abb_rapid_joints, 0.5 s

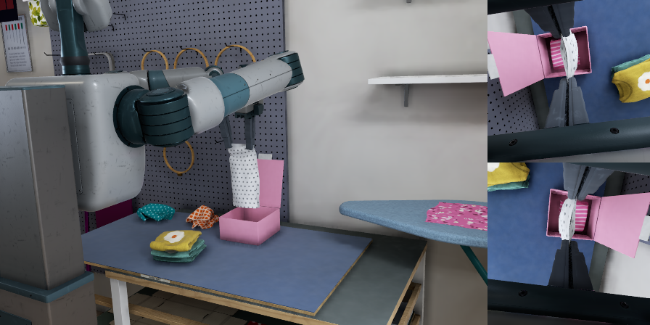R joints 102 15 -102 68 101 -77 -39, 764 -55 376, 14 10 -98, 99 -1 14, 2. L joints 97 14 -91 67 93 -83 -37, 763 36 377, 14 -10 -98, -99 -1 -14, 2. Torso joints 744. Base. Camera -728 -898 657, 85 50 -20, 50 -87 -4
T_ROB_R: MoveAbsJ [102.4,15.4,-101.5,67.9,101.2,-77.3,-38.8], vmax, fine, tool0;
T_ROB_R: g_MoveTo 2.2;
T_ROB_L: MoveAbsJ [97.4,13.9,-91.5,66.7,93.2,-83.2,-36.8], vmax, fine, tool0;
T_ROB_L: g_MoveTo 2.0;
Set_torso [743.8];
Set_base [0.0,0.0,0.0];

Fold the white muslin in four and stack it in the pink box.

T_ROB_R: g_MoveTo 0.0;
T_ROB_L: g_MoveTo 0.0;
Set_base [0.0,-0.1,0.0];
